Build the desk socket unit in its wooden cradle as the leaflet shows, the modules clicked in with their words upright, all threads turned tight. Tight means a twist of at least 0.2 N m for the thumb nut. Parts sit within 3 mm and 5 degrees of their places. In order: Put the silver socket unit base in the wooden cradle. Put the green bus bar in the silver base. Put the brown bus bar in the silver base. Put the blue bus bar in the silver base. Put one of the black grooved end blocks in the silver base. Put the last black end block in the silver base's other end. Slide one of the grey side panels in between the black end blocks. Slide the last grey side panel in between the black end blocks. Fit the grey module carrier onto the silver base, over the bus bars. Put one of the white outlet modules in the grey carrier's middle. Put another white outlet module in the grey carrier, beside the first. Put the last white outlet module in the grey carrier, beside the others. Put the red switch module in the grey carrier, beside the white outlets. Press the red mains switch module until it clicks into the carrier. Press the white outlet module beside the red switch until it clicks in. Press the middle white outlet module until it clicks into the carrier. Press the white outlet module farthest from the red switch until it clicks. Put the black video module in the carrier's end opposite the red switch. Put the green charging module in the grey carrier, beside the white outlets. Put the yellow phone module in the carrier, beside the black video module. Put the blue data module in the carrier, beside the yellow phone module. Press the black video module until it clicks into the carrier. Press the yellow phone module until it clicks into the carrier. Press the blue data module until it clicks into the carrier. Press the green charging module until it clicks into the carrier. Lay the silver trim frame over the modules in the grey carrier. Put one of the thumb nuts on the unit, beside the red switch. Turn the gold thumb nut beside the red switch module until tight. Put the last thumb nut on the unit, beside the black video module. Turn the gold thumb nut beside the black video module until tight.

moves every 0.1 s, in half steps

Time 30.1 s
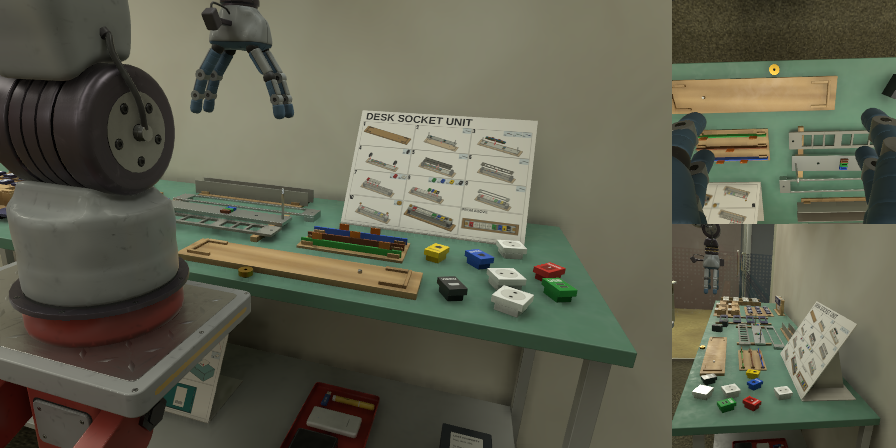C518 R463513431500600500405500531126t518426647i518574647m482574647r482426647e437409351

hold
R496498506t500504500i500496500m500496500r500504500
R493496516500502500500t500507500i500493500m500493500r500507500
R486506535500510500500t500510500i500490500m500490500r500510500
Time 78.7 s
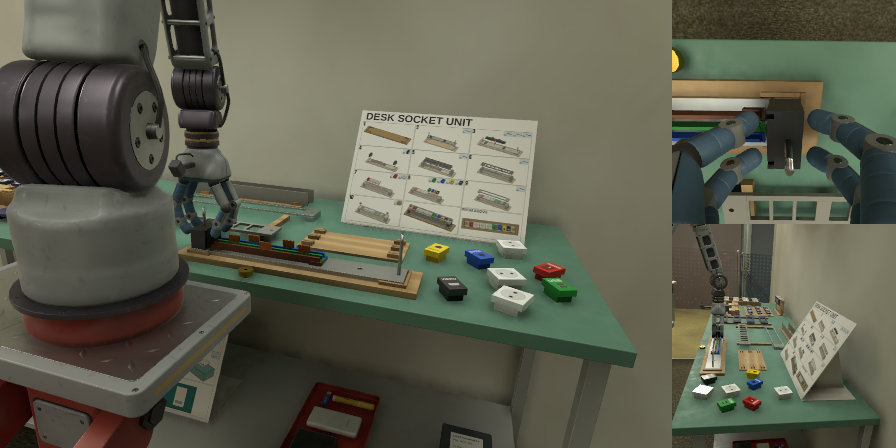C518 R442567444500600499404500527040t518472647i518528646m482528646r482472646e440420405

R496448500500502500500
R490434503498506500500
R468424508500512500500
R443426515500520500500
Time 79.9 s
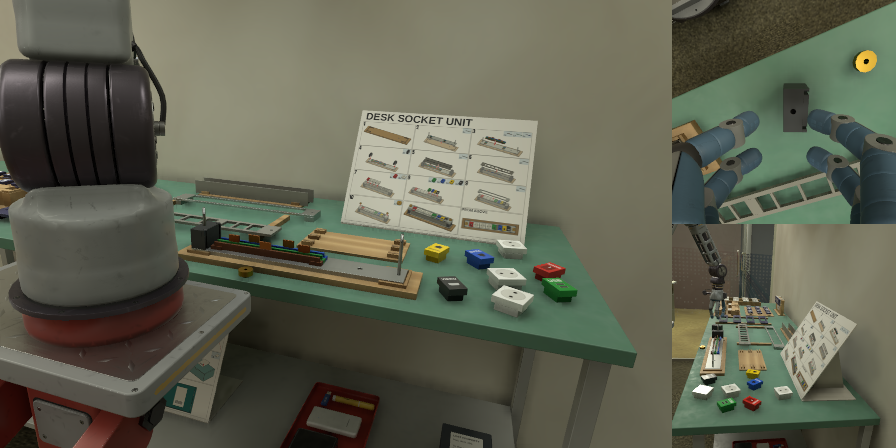C518 R399560454501600499422501562040t518472647i518528646m482528646r482472646e420420403

R472550508
R488540505
R496522500
hold
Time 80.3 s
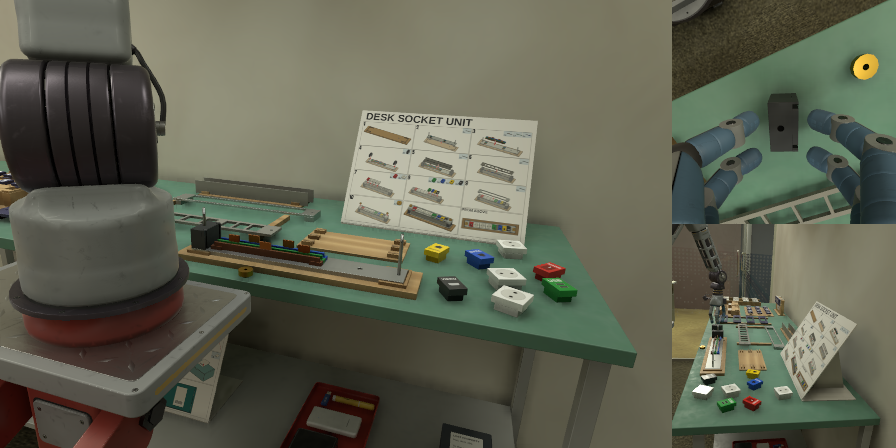C518 R396566455500600499423501564040t518472647i518528646m482528646r482472646e416424409

hold
hold
R502510500
R502520500
R500528500
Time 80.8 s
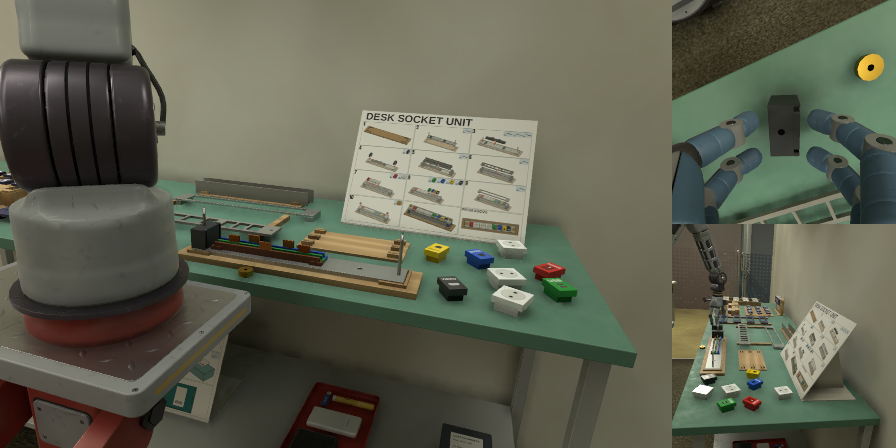C518 R396569455500600499423501564040t518472647i518528646m482528646r482472646e416425410

R500528500
R500526500
R500520500
hold
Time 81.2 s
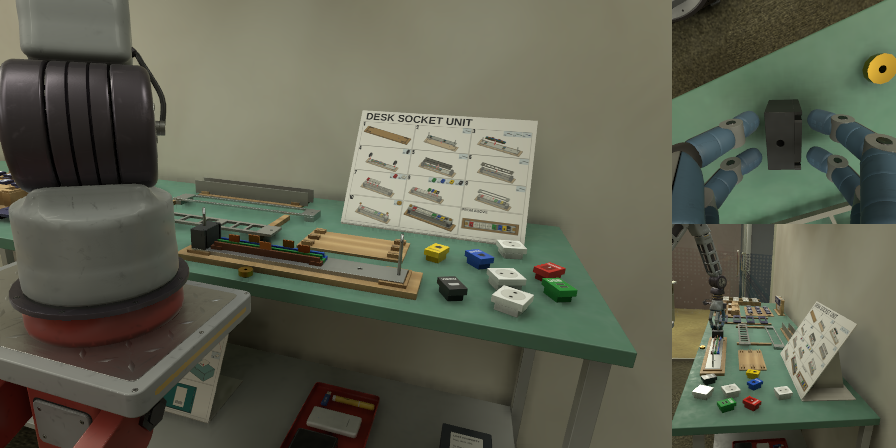C518 R396574455500600499423501564040t518472647i518528646m482528646r482472646e414428414

R500504500
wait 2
Rt500504500i500497500m500497500r500503500
Rt500505500i500496500m500495500r500504500
Rt500505500i500496500r500504500
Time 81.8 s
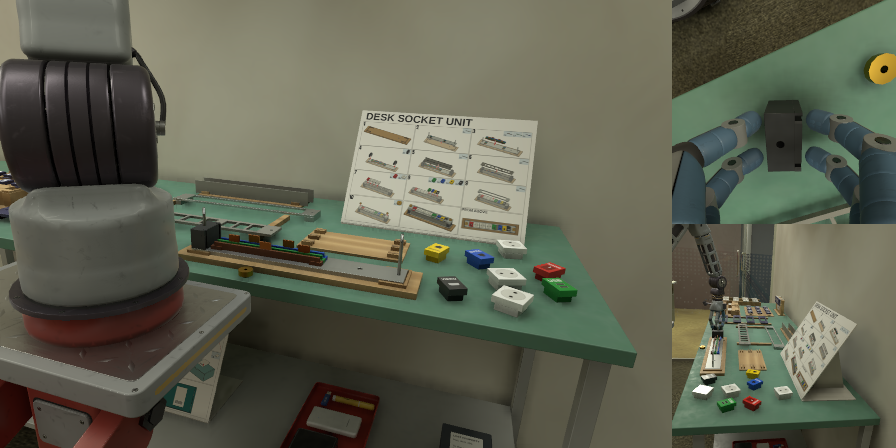C518 R396574455500600499423500564035t518475647i518526646m482526646r482474646e414428414

Rt500505500i500496500m500495500r500504500
Rt500505500i500496500m500495500r500504500
Rt500505500i500496500m500495500r500504500
Rt500500499i500501500m500499500r500504500
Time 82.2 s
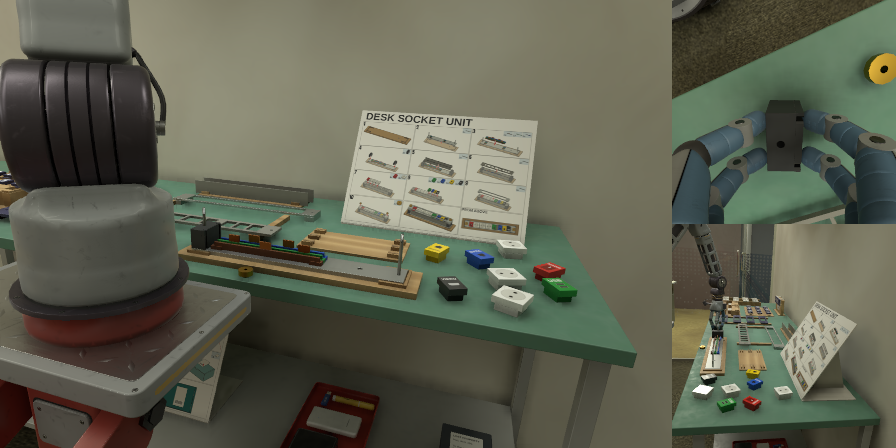C518 R396574455500600499423500564028t518479647i518523647m482522647r482477646e414428414

Rt500503499i500496499m500496499r500503499
Rt500510497i500487496m500487496r500511497
Rt500516494i500478492m500478491r500519492
Rt500517493i500476491m500476490r500522491
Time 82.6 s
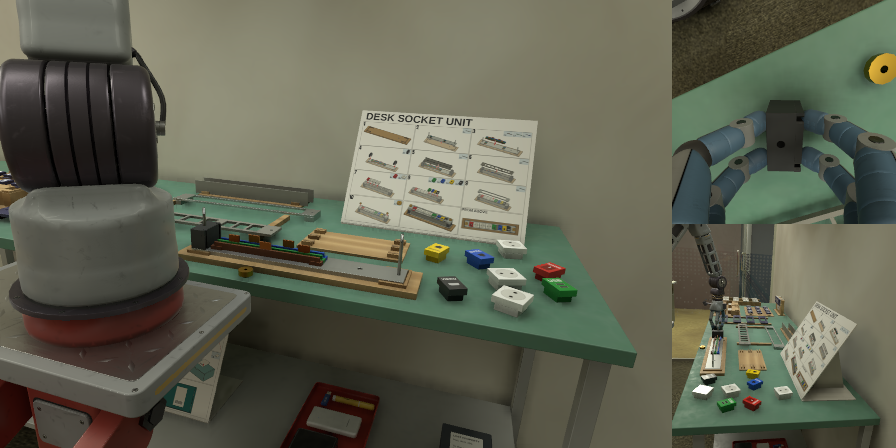C518 R396574455500600499423500564025t518481647i518522646m482520646r482479646e414428414

hold
R500490500
R500474500
R500450500t500516494
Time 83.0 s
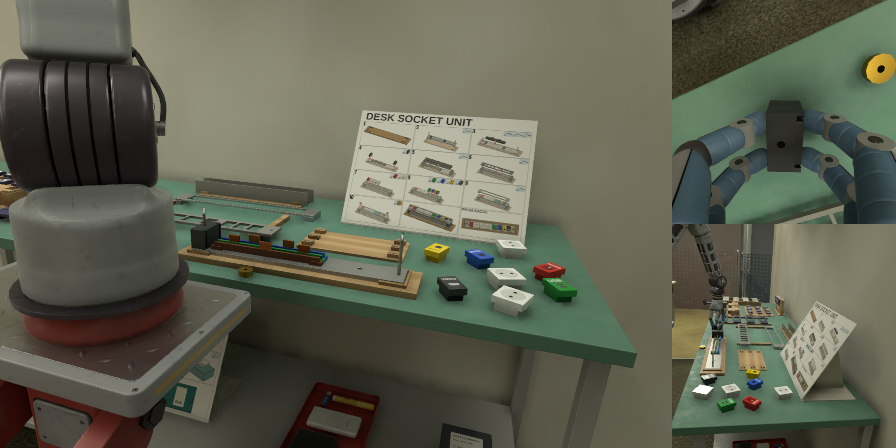C518 R396572455500600499423501564024t518481646i518521646m482520646r482480646e415427413

R500428500500498500500
R512408495500496500500
R533396490500494500500
R565408482500492500500
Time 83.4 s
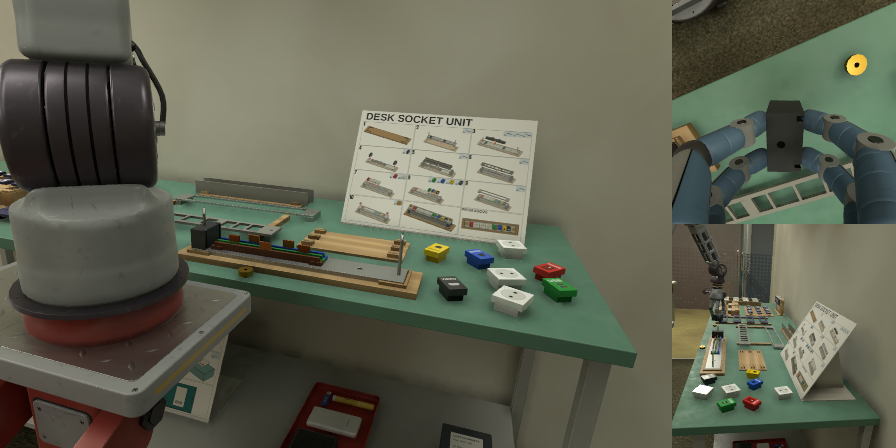C518 R398557455500600499422500562024t518481646i518521646m482520646r482480646e421419400

R597438474500490502500
R618470467500490502500
R628488463500490500500
R630498462498490500500
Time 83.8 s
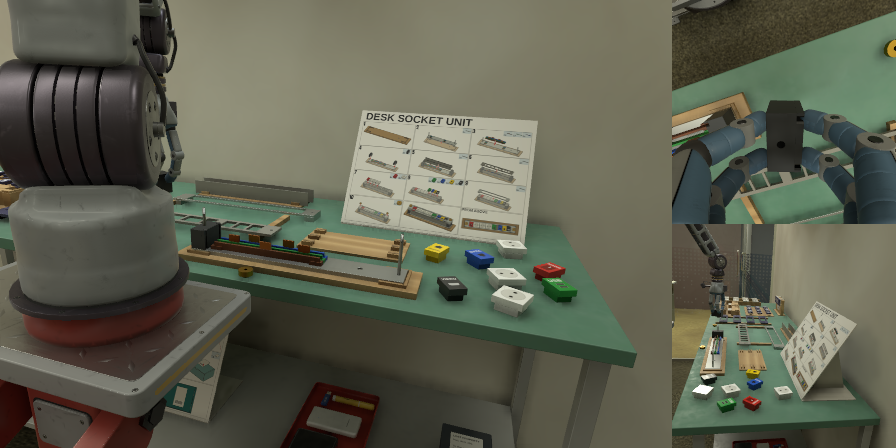C518 R421546448498600500417498556024t518481646i518521646m482520646r482480646e433413387

R630502462498488500500
R630502462500488500500
R630500462500490498500
R632502462500490498500
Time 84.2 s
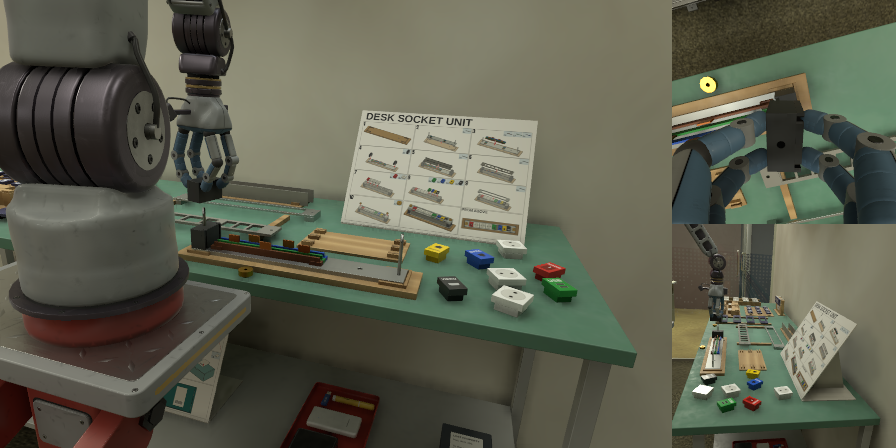C518 R447546441497600499413498550024t518481646i518521646m482520646r482480646e441411381

R632502462498490498500
R632502462498488500500
R632502462498488500500
R632502462500488500500
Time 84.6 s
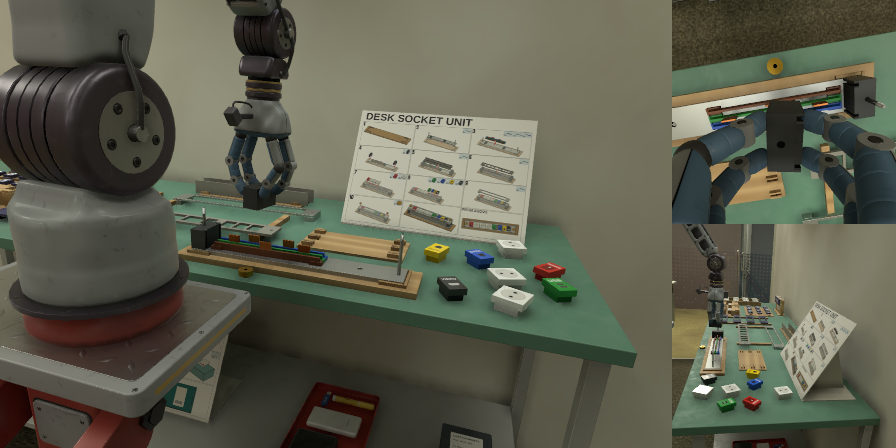C518 R473546433496600499410497543024t518481646i518521646m482520646r482480646e449411379

R632502462500490498500
R632504462498490498500
R632502462498490498500
R630502462498490500500
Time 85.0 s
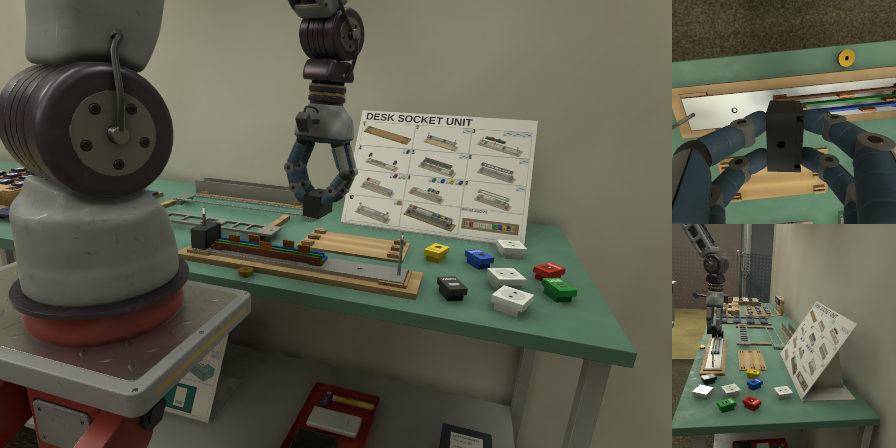C518 R499546426495600498407496536024t518481646i518521646m482520646r482480646e459413381

R628502463498490500500
R618506467498492498500
R603506472
R581508477500498498500
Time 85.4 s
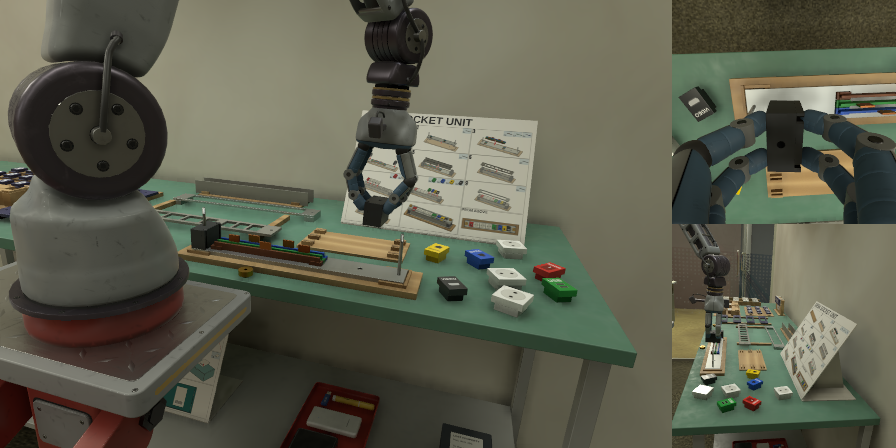C518 R522547419495600498405496531024t518481646i518521646m482520646r482480646e472417382

R557512485
R534512492
hold
R504500500
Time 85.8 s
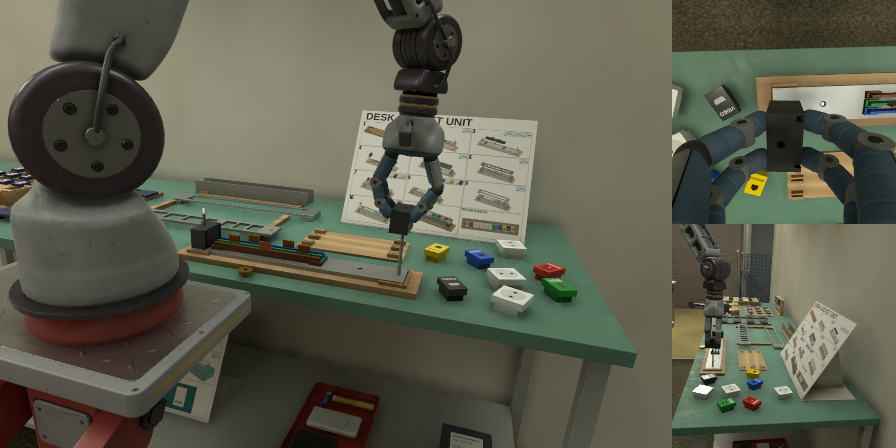C518 R530549417495600498405496531024t518481646i518521646m482520646r482480646e477419383

hold
R500500500
R500500500498498500500
R500504500498496500500
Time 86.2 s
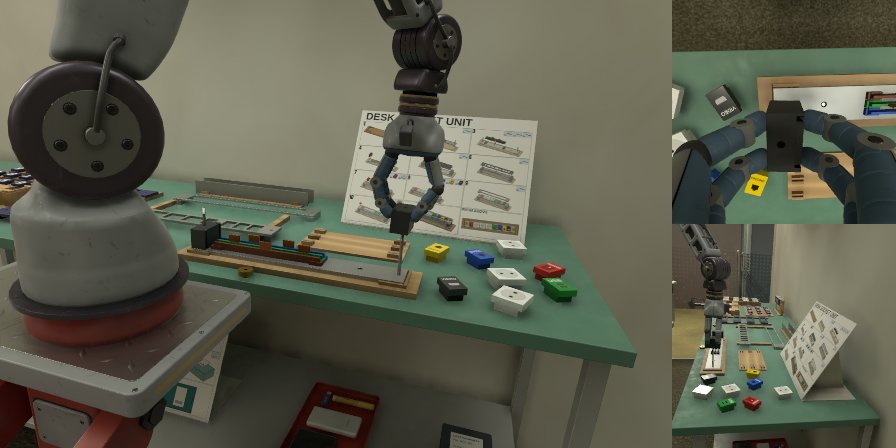C518 R530549417495600497405497530024t518481646i518521646m482520646r482480646e477419383

R500510502500494500500
R500512502
R500512500500498500500
R502512500
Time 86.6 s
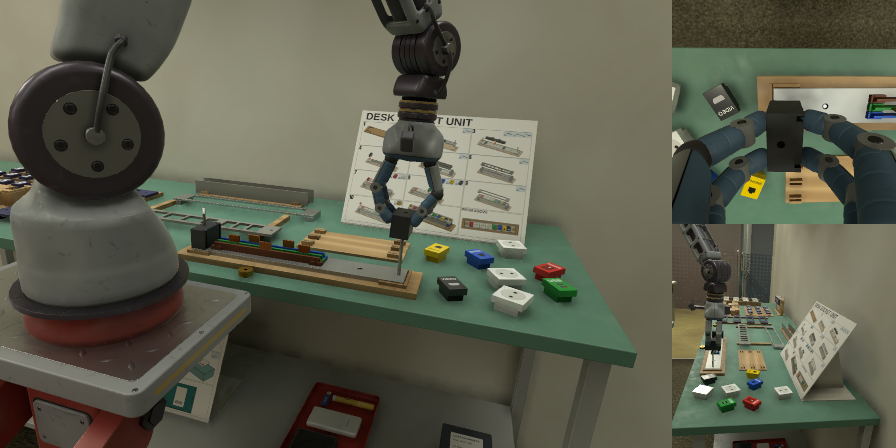C518 R530551417495600497404496528024t518481646i518521646m482520646r482480646e479420384

R502512500
R502512502
R502510500
R502512500
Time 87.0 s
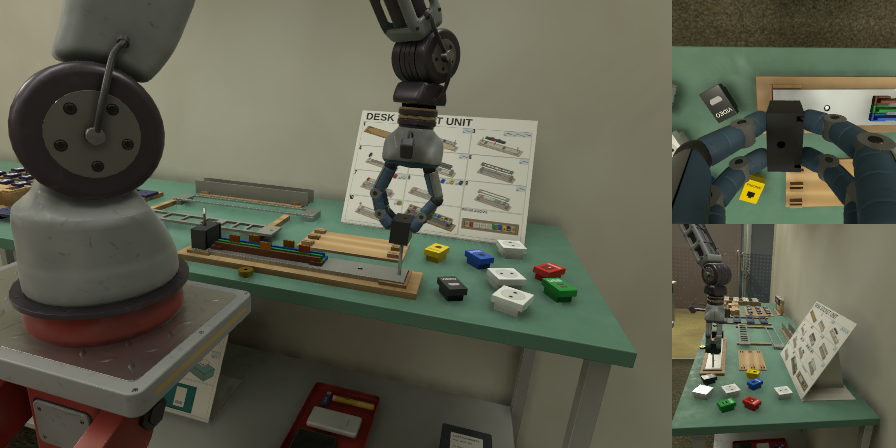C518 R530553417495600497404496528024t518481646i518521646m482520646r482480646e480421385

R500510500
R500508500
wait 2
R502500500
hold
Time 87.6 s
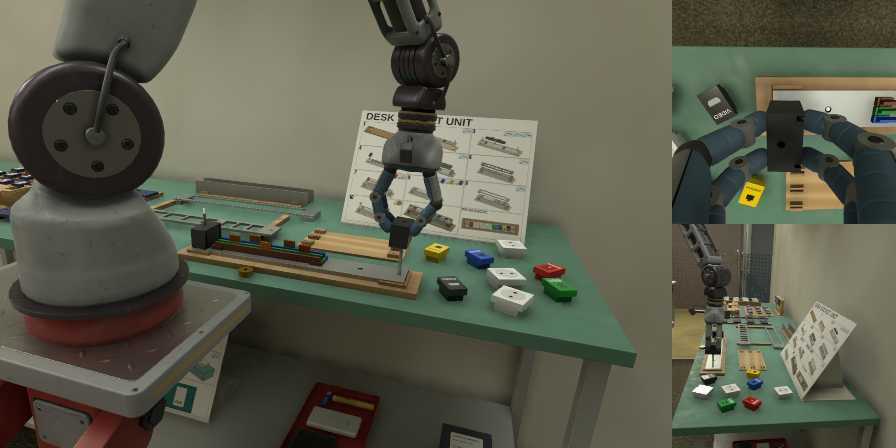C518 R530555417495600497404496528024t518481646i518521646m482520646r482480646e481421385

R500504500502500498500
R498512498504500494500
R498522498504500492500
R498532498
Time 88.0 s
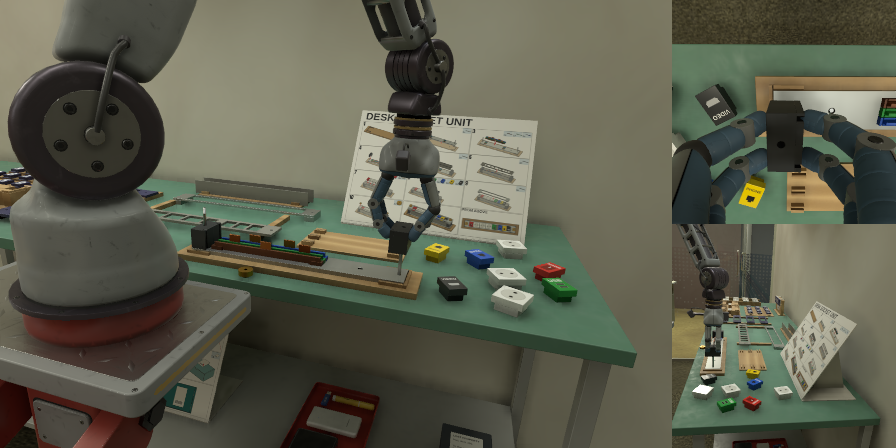C518 R530557417499600499404499528024t518481646i518521646m482520646r482480646e481421385

R500538500
R500542498
R500540500
R500534500
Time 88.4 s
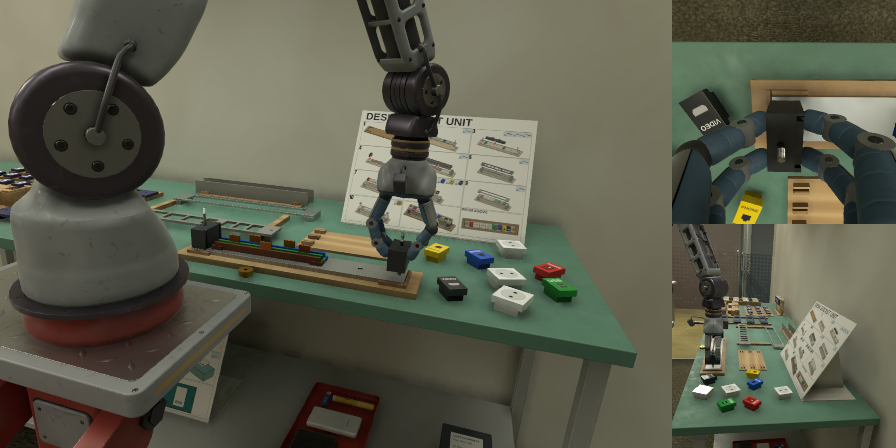C518 R530566417499600499404500527024t518481646i518521646m482520646r482480646e486425389

R500526500
R500516498
R500508500
hold
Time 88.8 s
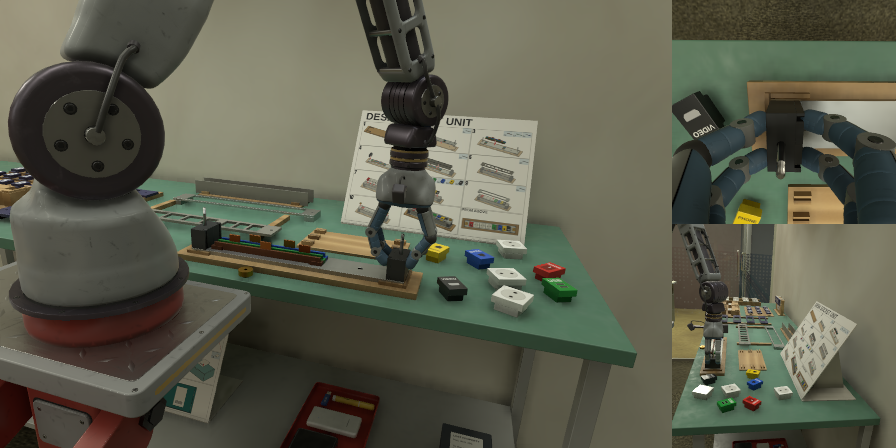C518 R530569417499600499404500527024t518481646i518521646m482520646r482480646e488426390

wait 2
Rt500508497i500488496m500488496r500511497
Rt500501500i500499500m500499500r500501500
Rt500499500i500501500m500501500r500499500
hold
Rt500499500i500501500m500501500r500499500
hold
Rt500496500i500504500m500504500r500496500
hold
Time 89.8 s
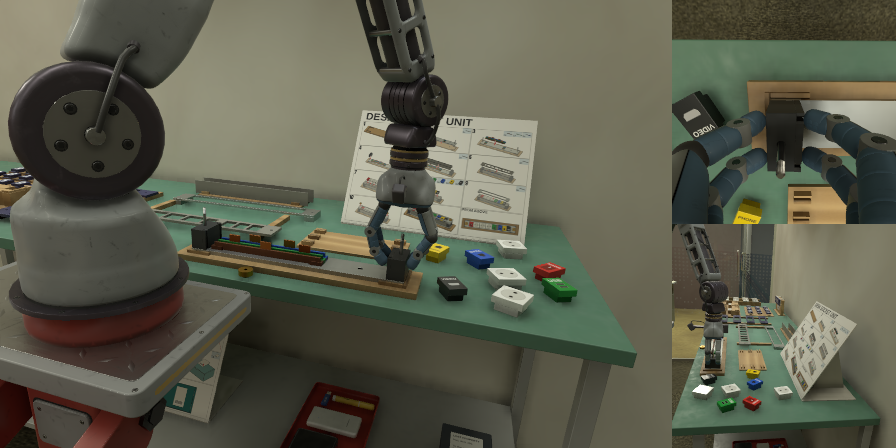C518 R530569417499600499404500527032t518477647i518525647m482524647r482476646e488426390

Rt500496500i500503500
Ri500501500r500499500
Ri500499500
hold
R502494500
R500484500
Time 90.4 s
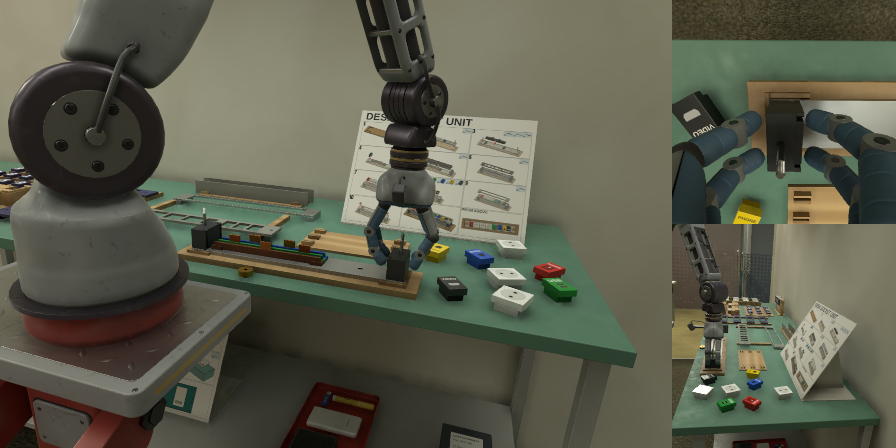C518 R530569417499600499404500527036t518474647i518526647m482526647r482474646e488426390

R500474500
R500472500
R502478500
hold
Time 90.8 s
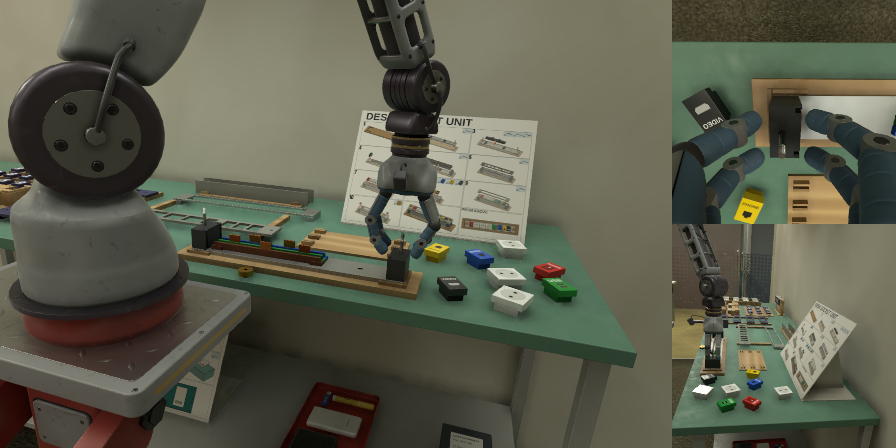C518 R530564417499600499404500527036t518474647i518526647m482526647r482474646e485424388

R500498500
hold
hold
R500484500t500504500i500497500m500496500r500503500
R500464500500502500500t500508500i500493500m500493500r500506500
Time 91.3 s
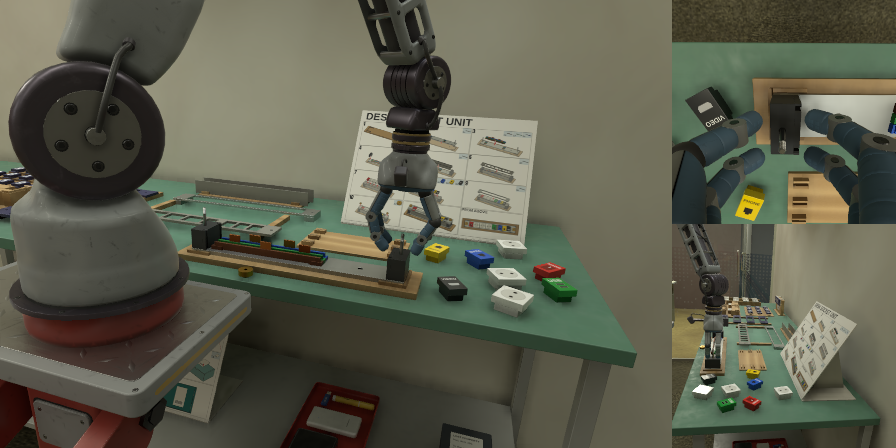C518 R530562417499600499404500527035t518475647i518526647m482526647r482474646e484423388

R500440500500508500500t500510500i500490500m500490500r500509500
R498424500500512500500t500506500i500495500m500495500r500509501
R496402506500518500500t500504500i500495500m500495500r500504500
R489390519500524500500t500501500i500499500m500499500
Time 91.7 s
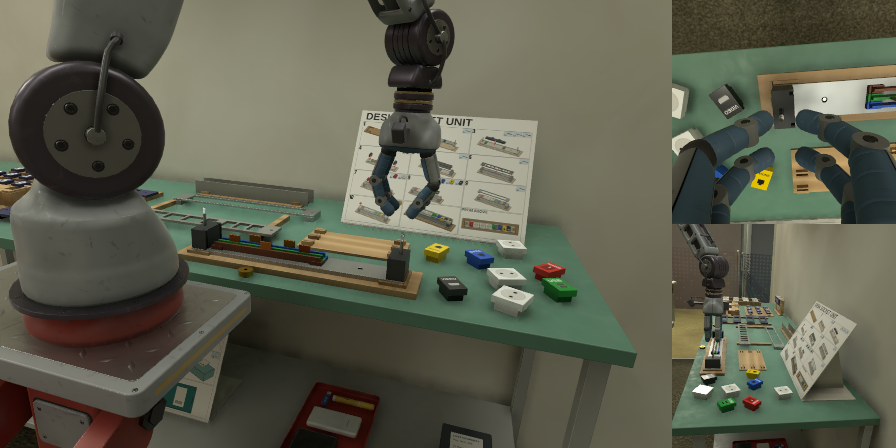C518 R530545418500600499407500537017t518484647i518517647m482517647r482483647e475418382

R471408550500532500500t500505498i500493498m500493498r500505498
R452438579500536500500t500501500i500499500m500499500r500501500
R438480600500538500500t500503499i500495499m500495499r500504499
R434506606500538500500t500508497i500489496m500489496r500511496
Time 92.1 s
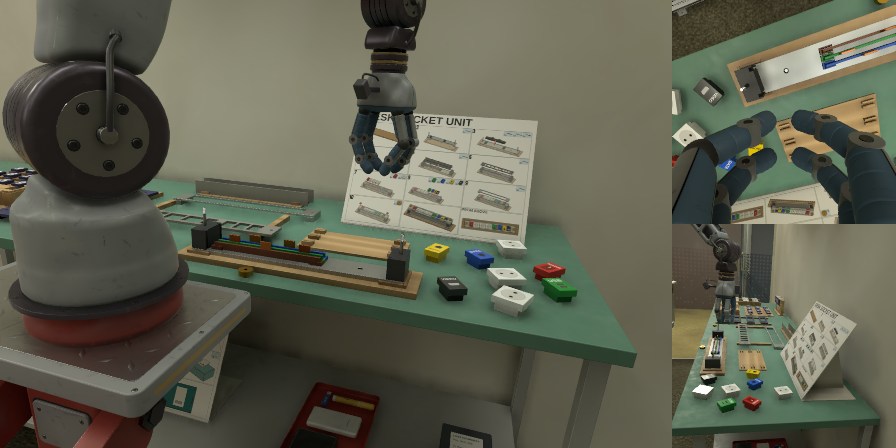C518 R520534433500600499419501559011t518487646i518513646m482513646r482486646e465415381

R432524610502540502500t500501500i500499500m500499500r500501500
R432526610502540500500t500497501i500503501m500503501r500498501
R432526608502540500500r500494503
R432526610502540500500
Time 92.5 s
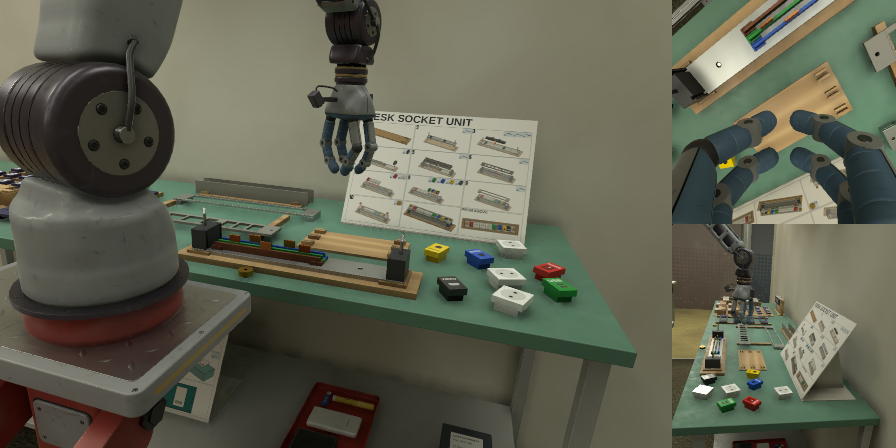C518 R508539453500600499436501577010t518487646i518513646m482513646r482487646e464418393

R432526608502542502500
R432526610502542502500
R432526608502540500500
R432524608502540500500
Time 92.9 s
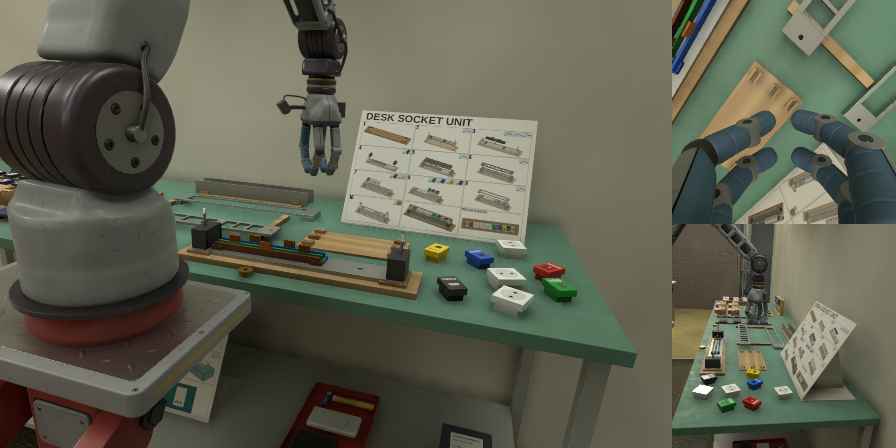C518 R492544477500600499463501593012t518486646i518514646m482514646r482486647e462424408

R432526608502540500500
R432526608502540502500
R432526608502540500500
R432524608500540500500
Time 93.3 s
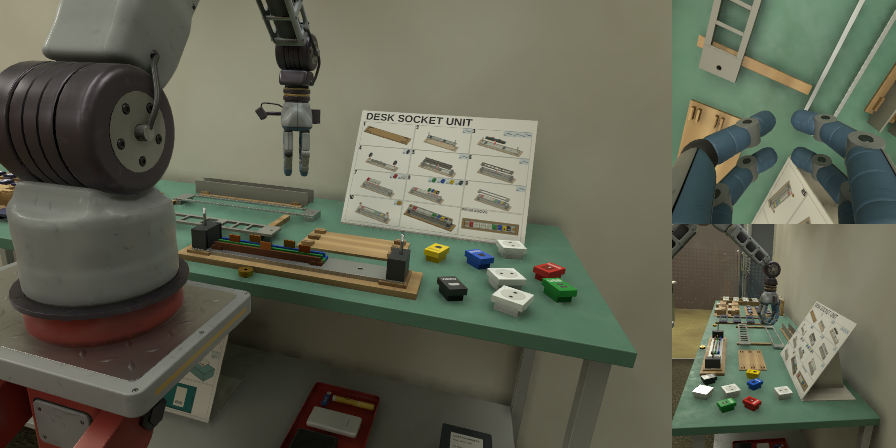C518 R478549499500600499490501600012t518486646i518514646m482514646r482486647e458433423

R432526608500540500500
R432526608502540502500
R432526608502536500500
R434526608502532500500
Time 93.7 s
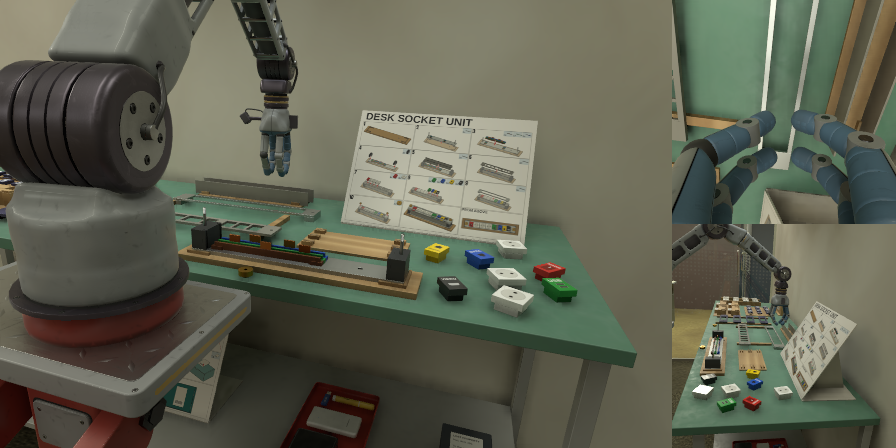C518 R466554518500600499514501599012t518486646i518514646m482514646r482486647e452446438

R434526606502526500500
R438526600502520500500
R445530585502512500500
R458532569502508500500
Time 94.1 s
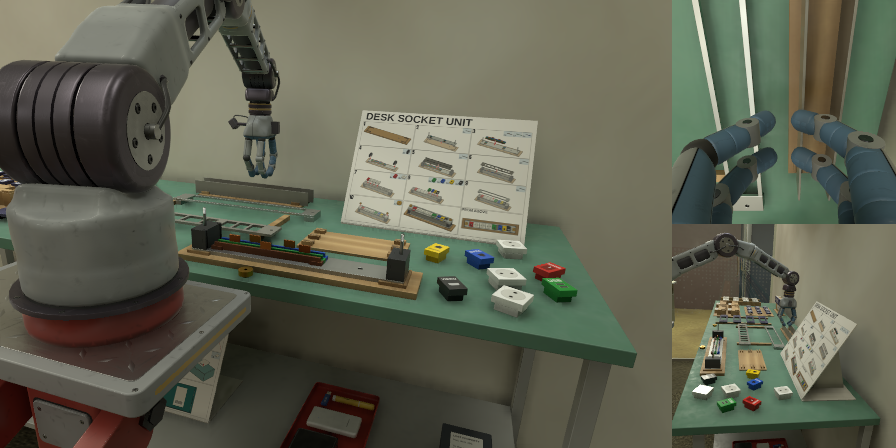C518 R452560540500600499529501596013t518486646i518514646m482514646r482486647e446464451

R473532546
R484530527
R493518510
R498508504
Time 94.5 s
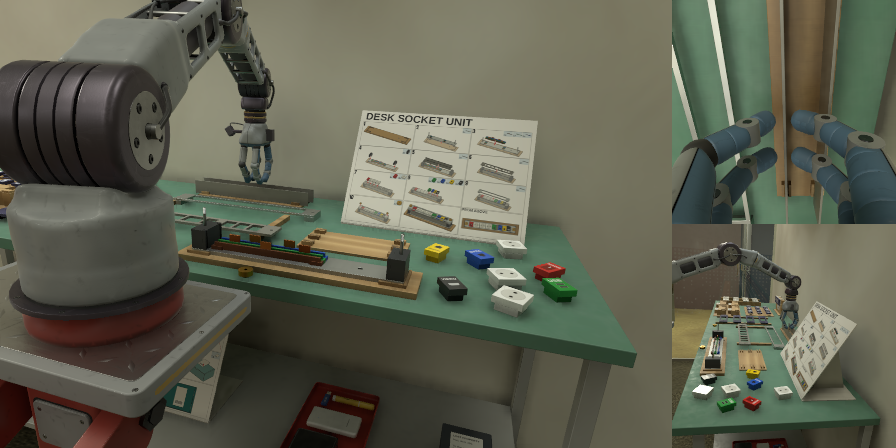C518 R449565545500600500530500595013t518486646i518514646m482514646r482486647e444473456

hold
hold
hold
R500508500
R500516500500500502500
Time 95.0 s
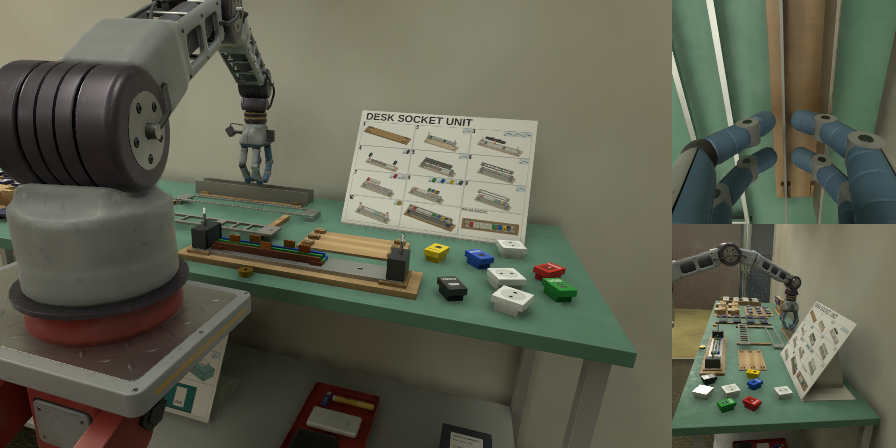C518 R449566545500600500530500595013t518486646i518514646m482514646r482486647e444473456

R500524500
R500526500
R498524500
R498516500
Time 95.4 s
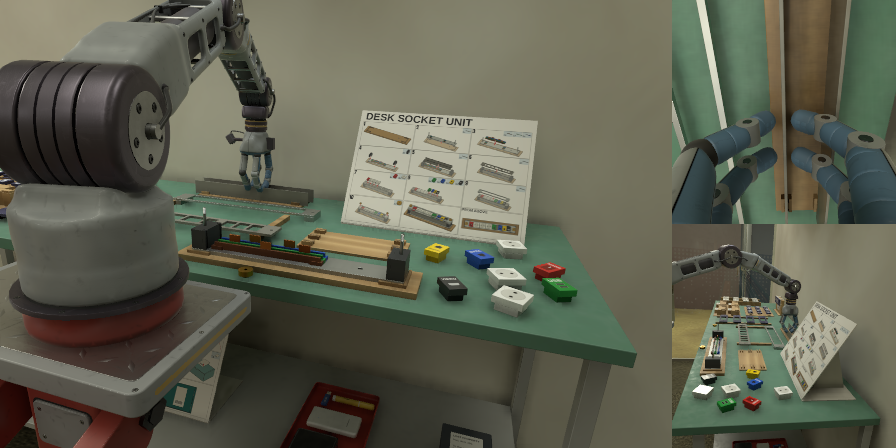C518 R449570545499600500530500595013t518486646i518514646m482514646r482486647e444476457

R500506500
hold
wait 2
Rt500503500i500498500m500498500r500504500
Rt500504500i500496500m500496500r500505500
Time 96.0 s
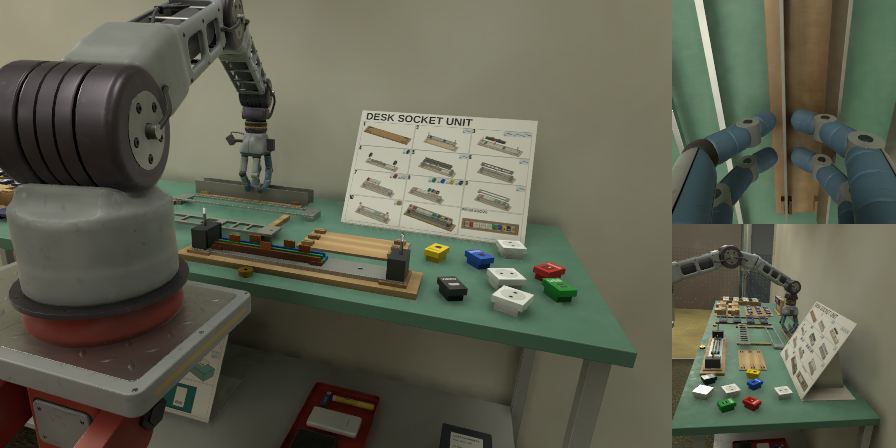C518 R449571545499600500530500595011t518487646i518514646m482513646r482487647e444476457

Rt500504500r500505499
Rt500504500i500496500m500496500r500506499
Rt500504500i500496500m500496500r500505500
Rt500504500i500496500m500496500
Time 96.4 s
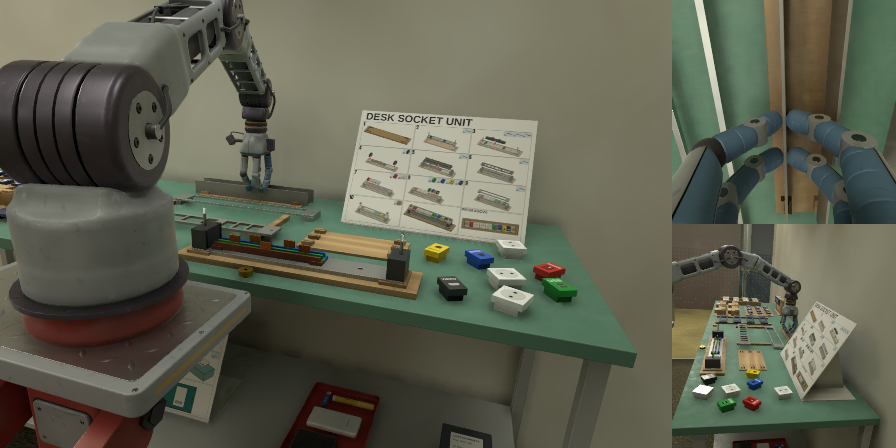C518 R449571545499600500530500595002t518492646i518509646m482509647r482492647e444476457

Rt500504500i500496500m500501500r500499500
Rt500505497i500492496m500491496r500509495
R500502500t500511494i500482491m500482491r500519490
Rt500517490i500475485m500474485r500526485
Rt500516491i500476486m500476486r500524486
hold
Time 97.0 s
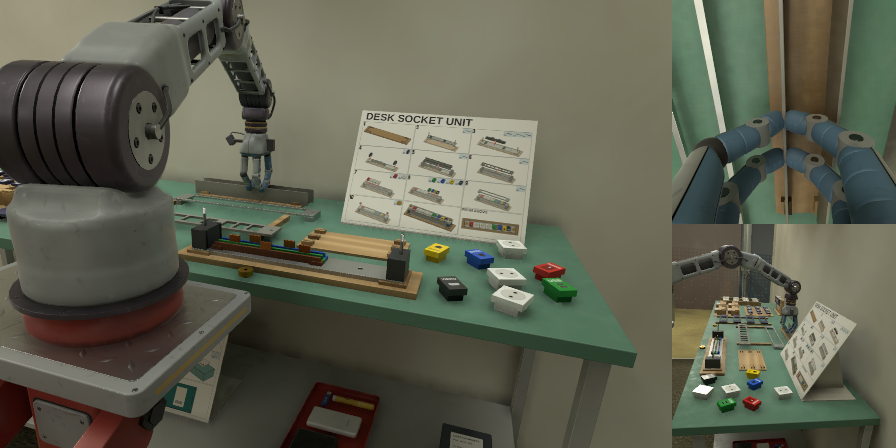C518 R449571545499600500530500595000t518494646i518507646m482507645r482494645e444476457

R500490500i500477487m500477487r500523487
R500474498
R507462480
R521464449
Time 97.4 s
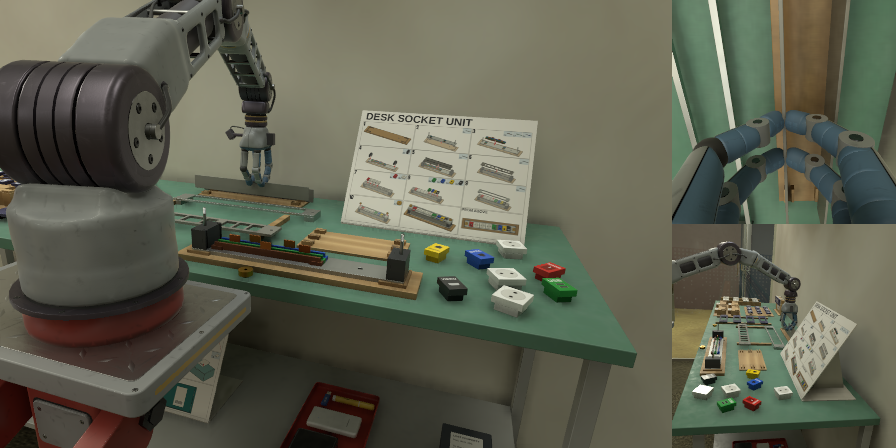C518 R450567544499600500530500595000t518494645i518507646m482507645r482494645e444473455

R535472416
R542480393
R547484379
R549486373
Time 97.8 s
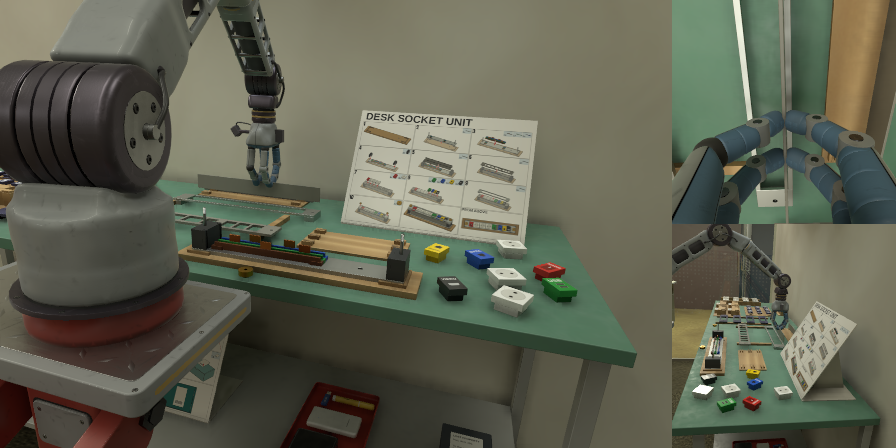C518 R458563524499600501530500595000t518494645i518507646m482507645r482494645e448452443

R551488371
R551488371
R551488371
R551488371
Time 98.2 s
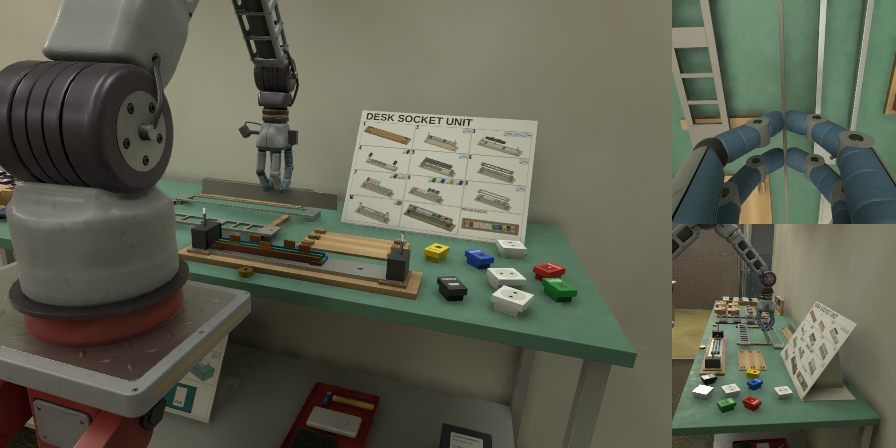C518 R469560495499600501530500595000t518494645i518507646m482507645r482494645e453436428

R549488371
R551486373
R551486373
R551488373
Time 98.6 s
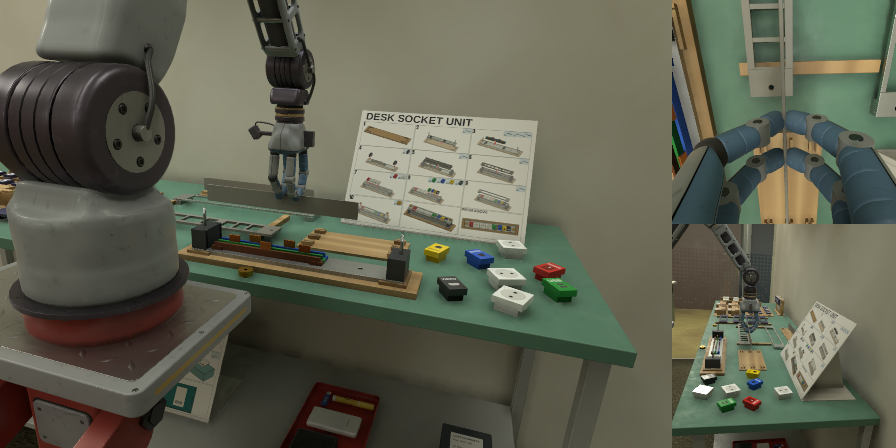C518 R480558469499600501530500595000t518494645i518507646m482507645r482494645e458425412

R549488373
R549488375
R545490383
R540494400
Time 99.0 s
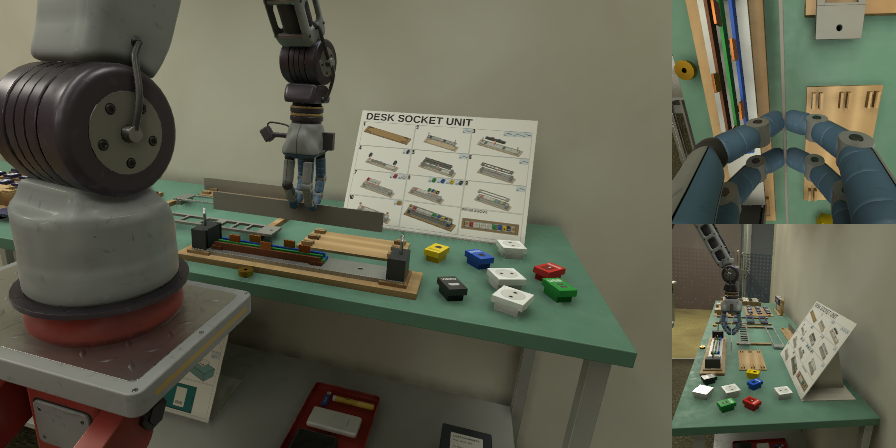C518 R488556447499600501530500595000t518494645i518507646m482507645r482494645e460418397

R532498422
R523504445
R512506467
R505504486
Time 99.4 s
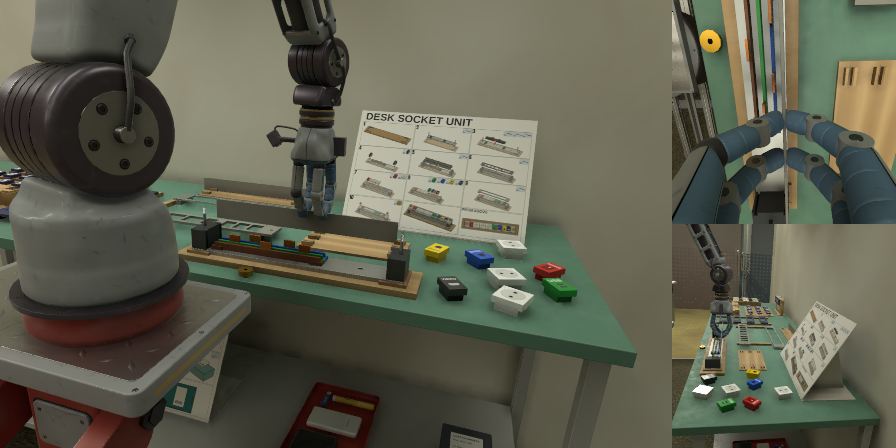C518 R493556434499600500530500595000t518494645i518507646m482507645r482494645e462416390

hold
hold
hold
R500500500498500498500
R502502500498500496500
